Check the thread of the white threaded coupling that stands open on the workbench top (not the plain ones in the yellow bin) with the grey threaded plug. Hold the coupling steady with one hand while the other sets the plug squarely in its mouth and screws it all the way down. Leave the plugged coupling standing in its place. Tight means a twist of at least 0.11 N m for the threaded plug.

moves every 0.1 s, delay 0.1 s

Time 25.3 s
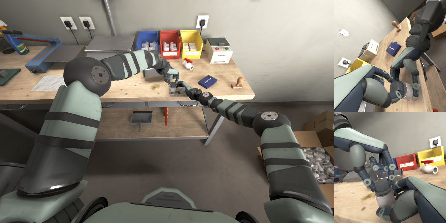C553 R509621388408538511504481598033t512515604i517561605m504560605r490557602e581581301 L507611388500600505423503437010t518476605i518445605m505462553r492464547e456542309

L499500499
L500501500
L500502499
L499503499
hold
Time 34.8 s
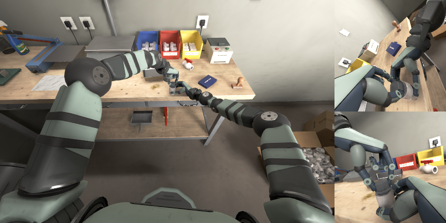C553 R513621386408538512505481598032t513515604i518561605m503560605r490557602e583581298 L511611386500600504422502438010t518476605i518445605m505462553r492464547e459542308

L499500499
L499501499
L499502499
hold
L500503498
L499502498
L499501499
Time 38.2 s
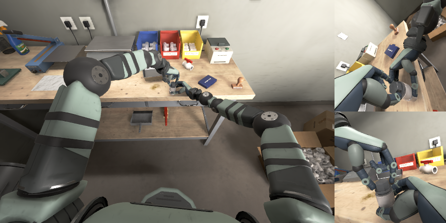C553 R513621386408538512505481598033t513515605i518561605m503560605r489557602e584581298 L511610385500600505419503442016t513478604i513436605m505463564r492466557e459542308

Lt502501500m500499502
Lt501498500i499503500r500499502
Lt501492499i501508500m500500502
Lt500486497i501514498
Lt500485496i502515497
Lt497487497m500499501r500500501
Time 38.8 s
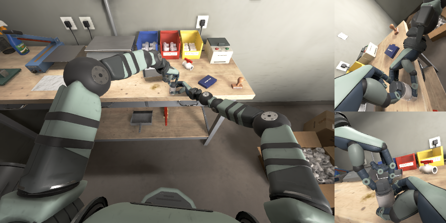C553 R513621386408538512505481598032t513515605i518561605m503560605r489557602e584581298 L511610385500600505419503442010t514474604i512441605m505463568r492465560e459542308

Li503512497
Lt496487496i504512497
Lt496486496i504513497
Lt496485496i504513496
Lt498484497i504514497
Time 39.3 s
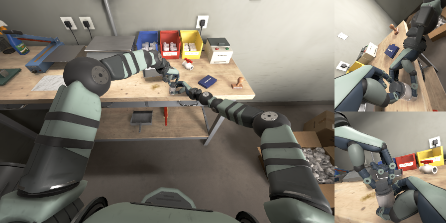C553 R513621386408538512506481598032t513516605i518561605m503560605r489557602e583581298 L511610385500600505419503442009t509473604i516442605m505462568r492466561e459542308

Lt499483497i503514497
Li501514497
Lt503484497i499514496
Lt496499500i504500500
Lt495502500i505497500
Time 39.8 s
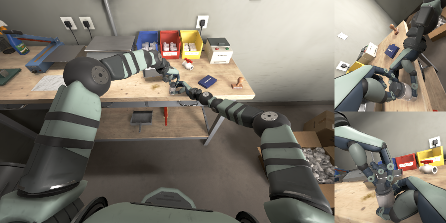C553 R513621386408538512506481598032t513516605i518561605m503560605r489557602e583581298 L511610385500600505419503442002t501469604i525447605m505462568r492466561e459542308

Lt497503500i503495500
Lt502506500i497493500
Lt510508500i490492500
Lt515508500i485493500
Rt499525493i499486497r501497499 Lt514504499i488497500
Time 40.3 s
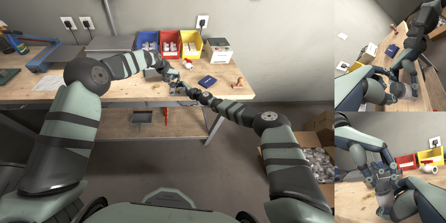C553 R513621386408538512505481598032t513515605i518561605m503560605r489557602e583581298 L511610385500600505419503442013t503475605i522438605m505462568r492466561e459542308

Lt509497499i493504500
Lt504489498i499512499
Lt501485497i501516498
Lt498487497i502513497
Lt497487497
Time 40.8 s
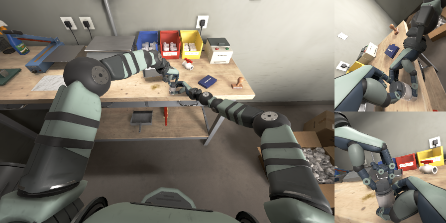C553 R513621386408538512505481598032t513515605i518561605m503560605r490557602e584581298 L511610385500600505419503442010t514474604i513442605m505462568r492466561e459542308

Lt497487496i503512496
Lt497486496i504512496
Lt497485496i504513496
Lt498484497i504513497
Lt499483497i503513497
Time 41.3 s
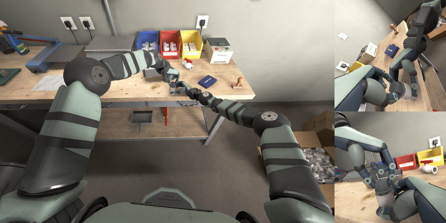C553 R513621386408538512506481598032t513516605i517561605m503560605r490557602e584581298 L511611385500600505419503442008t507473604i518443605m505462568r492466561e459542308

Lt501483497i502514497
Lt502483497
Lt496498500i503501500
Lt495501500i504498500
Lt496503500i505496500
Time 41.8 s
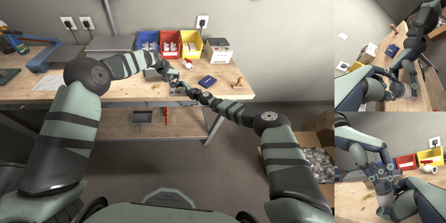C553 R513621386408538512506481598032t513516605i517561605m503560605r490557602e584581298 L511610385500600505419503442003t499470605i525446605m505462568r492466561e459542308

Lt500504500i500494500
Lt507507500i493492500
Lt514508500i486493500
L499500498t515506500i485495500
Lt511500499i491501499
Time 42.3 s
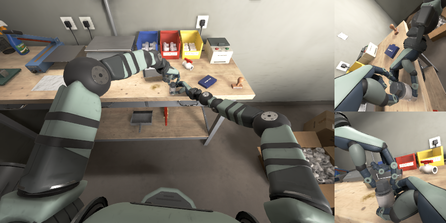C553 R513621386408538512505481598032t513516605i518561605m503560605r490557602e584581298 L511610385500600505419503442015t506477605i518437605m505462568r492466561e459542308

Lt506492498i497509499
Lt502486497i501515498
Lt498486497i502515498
Li502512497
Lt497487497i503512497
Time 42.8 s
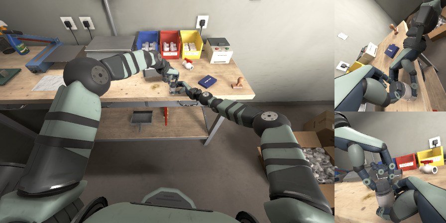C553 R513621386408538512505481598032t513516605i517561605m503560605r490557602e584581298 L511611385500600505419503442010t513474604i513442605m505462568r492466561e459542308

Lt497486496i503512496
Lt497485496i504512496
Lt498484496i504513496
Lt499484497i504513497
Lt500483497i502514497
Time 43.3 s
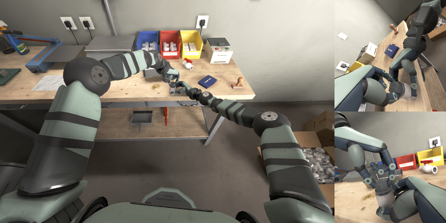C553 R513621386408538512506481598032t513516605i517561605m503560605r490557602e583581298 L511611385500600505419503442008t506473604i519443605m505462568r492466561e459542308

Lt501483497i500514497
Lt496497500i504502500
Lt496500500i505499500
Lt495502500i505497500
Lt498502500i502496500
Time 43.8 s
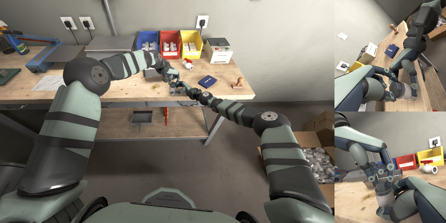C553 R513621386408538512505481598032t513516605i517561605m503560605r490557602e583581298 L511610385500600505419503442004t499471605i527446605m505462568r492466561e459542308

Lt504506500i496493500
Lt512508500i489492500
Lt516507500i485494500
Lt512503499i488498500
Lt507495498i494506499
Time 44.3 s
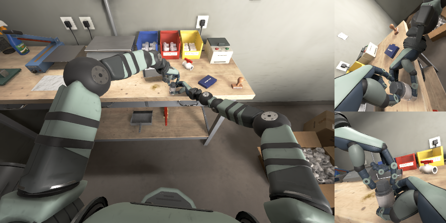C553 R513621386408538512505481598032t513516605i517561605m503560605r490557602e584581298 L511611385500600505419503442017t510478605i516436605m505462568r492466561e459542308

Lt503488497i500513498
Lt501485497i501516497
Lt498487497i502513497
hold
Lt497487496i504512497
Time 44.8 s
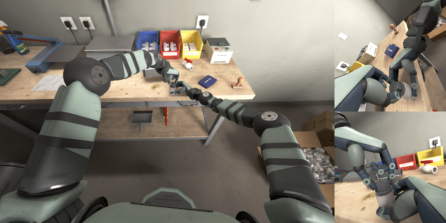C553 R513621386408538512506481598032t513516605i517561605m503560605r490557602e584581298 L511611385500600505419503442010t513474604i512442605m505462568r492466561e459542308

Lt497486496i504513497
Lt497485497i505513497
Lt498484497i504514497
Lt499483497i503514496
Lt501483497i501514496
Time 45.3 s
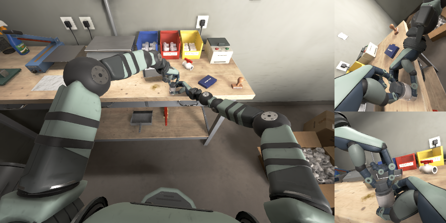C553 R513621386408538512506481598032t513516605i517561605m503560605r490557602e584581298 L511611385500600505419503442006t505472604i521444605m505462568r492466561e459542308

hold
Lt496499500i503500500
Lt496502500i505497500
Lt496503500i504496500
Rm501493498r500498500 L500500499t501505500i499494500
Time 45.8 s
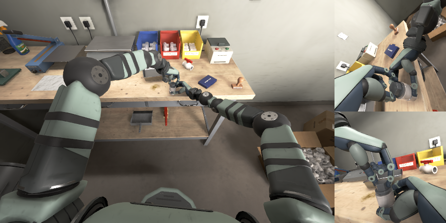C553 R513621386408538512505481598032t513516605i517561605m503560605r490557602e584581298 L511610385500600505419503442004t498470604i527445605m505462568r492466561e459542308

Lt509508500i492492500
Lt515508500i486493500
Lt515506499i486495500
Lt510499499i492502500
Lt504490498i497510499
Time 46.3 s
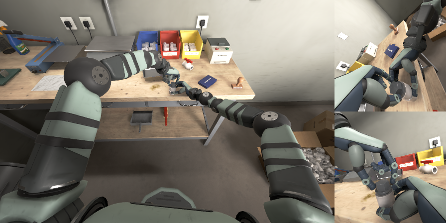C553 R513621386408538512505481598032t512516605i518561605m504560605r490558602e584581298 L512611385500600505419503442017t512479604i514436605m505462568r492466561e459542308

Lt501485497i501516498
Lt498486497i502514497
Lt497487497
Li503512497
Lt497486496i504512497
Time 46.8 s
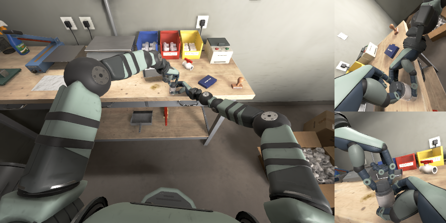C553 R513621386408538512506481598032t512516605i518561605m504560605r490557602e584581298 L512611385500600505419503442010t512474604i513442605m505462568r492466561e459542308

Lt497485496i504513497
Lt498484496i504513496
Lt499484497i503514496
Lt500483497i502514496
Li500514497
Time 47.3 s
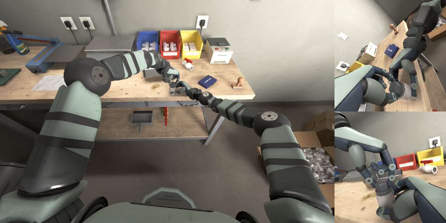C553 R513621386408538512506481598032t512516605i518561606m504560605r490557602e584581298 L512611385500600505419503442006t504472604i521445605m505462568r492466561e459542308

Lt497497500i504501500
Lt496501500i505498500
Rt501525493m500492498r501496499 Lt496502500i505496500
Lt498503500i501495500
Lt505507500i494493500
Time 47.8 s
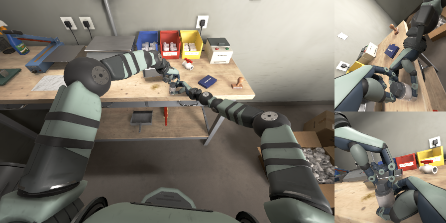C553 R513621386408538512505481598032t513516605i518561606m504560605r490557602e583581298 L512611385500600505419503442005t497471604i528444605m505462568r492466561e459542308

Lt513508500i487492500
Lt516507500i485494500
Lt512502499i490499500
Lt507493498i496507499
Lt502486497i500514498
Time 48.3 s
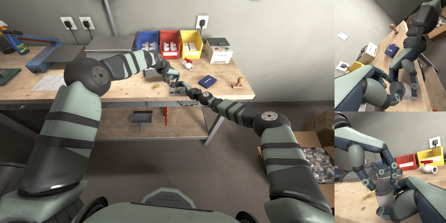C553 R513621386408538512505481598032t513516605i518561606m504560605r490557602e584581298 L512611385500600505419503442016t513478604i513436605m505462568r492466561e459542308

Lt501485497i502516498
Lt498487497i502513498
Lt497487497
Lt496487496i503513496
Lt497486496i504513496
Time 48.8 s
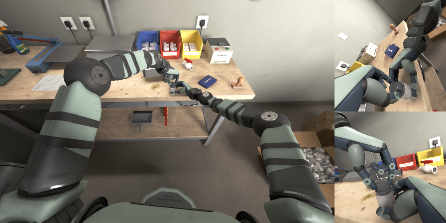C553 R513621386408538512506481598032t513516605i518561606m504560605r490557602e584581298 L512611385500600505419503442010t512474604i513442605m505462568r492466561e459542308

Lt497484496i504513496
Li504513497
Lt500483497i503514497
Lt501483498
Li499513496
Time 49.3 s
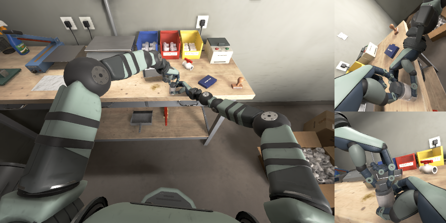C553 R513621386408538512506481598032t513516605i518561606m504560605r490557602e583581298 L512611385500600505419503442005t503471604i523445605m505462568r492466561e459542308

Lt496499500i504499500
Lt495502499i505497500
Lt497503500i504495500
Lt502506500i498493500
Lt510508500i490492500
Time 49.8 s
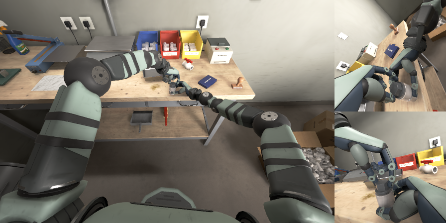C553 R513621386408538512505481598032t513516605i518561606m504560605r490557602e583581298 L511611385500600505419503442006t497471604i528443605m505462568r492466561e459542308

Lt515507500i485493500
Lt514504499i487497500
Lt509497499i493504500
Lt504489498i499512499
Lt501485497i501516497
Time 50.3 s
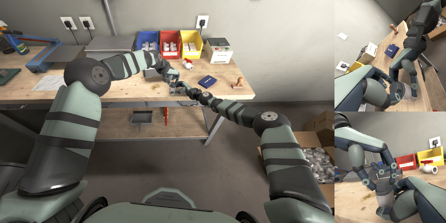C553 R513621386408538512505481598032t513516605i518561606m504560605r490557602e584581298 L512611385500600505419503442014t514476604i512438605m505462568r492466561e459542308

Lt498487497i502513497
hold
Lt497487496i504513497
Lt497486496
Lt497485496i504513496
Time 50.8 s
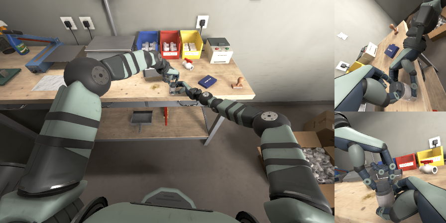C553 R513621386408538512506481598032t513516605i518561606m504560605r490557602e584581298 L512611385500600505419503442010t511474604i514442605m505462568r492466561e459542308

Rt499525493m500492498r500497500 Lt498484497i504514496
Lt499484497i503514496
Lt501483497i502514496
hold
Lt496498500i503501500
